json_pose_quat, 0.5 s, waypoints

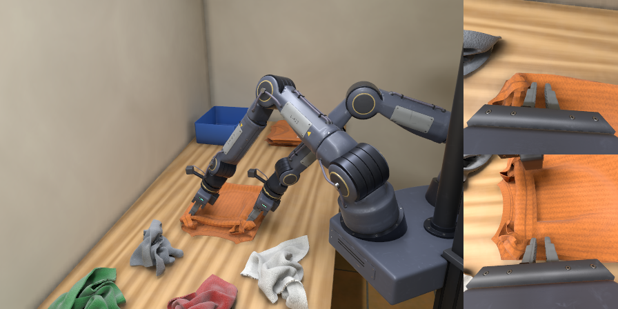R 430 339 29, 33 43 -84, 80 -59 1, 16. L 554 509 29, 32 44 -84, 81 -59 0, 16. Base. Camera -676 774 809, 86 -29 -41, -35 -94 -5
{"right": {"position": [0.430, 0.339, 0.029], "rotation": [0.125, -0.856, -0.432, -0.254], "gripper": 0.016}, "left": {"position": [0.554, 0.509, 0.029], "rotation": [0.129, -0.855, -0.433, -0.255], "gripper": 0.016}, "base": [0.000, 0.000, 0.000]}

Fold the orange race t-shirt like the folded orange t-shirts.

{"right": {"position": [0.384, 0.373, 0.027], "rotation": [0.129, -0.856, -0.431, -0.255], "gripper": 0.022}, "left": {"position": [0.509, 0.542, 0.028], "rotation": [0.129, -0.855, -0.433, -0.254], "gripper": 0.022}}
